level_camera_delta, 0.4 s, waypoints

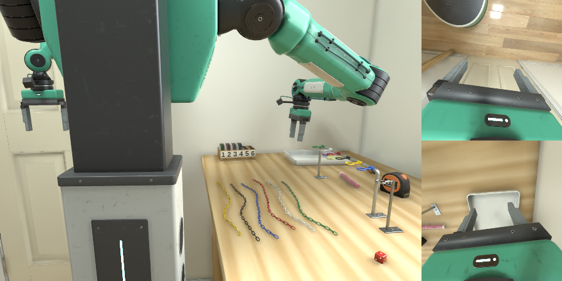R 367 225 1148, -10 99 -1, -10 0 99, 73. L -540 131 880, 0 100 0, -100 0 -1, 110. Base. Camera 333, 0 20 98, 100 1 0

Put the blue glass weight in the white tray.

R383491528494498552500 L500500500 B500500500
